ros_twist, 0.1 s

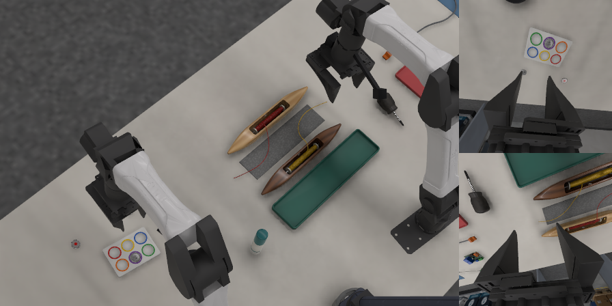R 399 -292 967, -2 4 -100, 1 100 4, 75. L 419 285 947, 2 -3 -100, -1 100 -3, 48. Camera -44 622 2388, 29 -37 -88, -61 -78 13

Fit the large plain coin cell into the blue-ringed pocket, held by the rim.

right_twist: {linear: {x: 0.000, y: 0.000, z: 0.000}, angular: {x: 0.00, y: 0.00, z: 0.00}}
right_gripper: {position: 0.075}
left_twist: {linear: {x: 0.111, y: -0.084, z: -0.131}, angular: {x: -0.03, y: -0.16, z: -0.30}}
left_gripper: {position: 0.037}
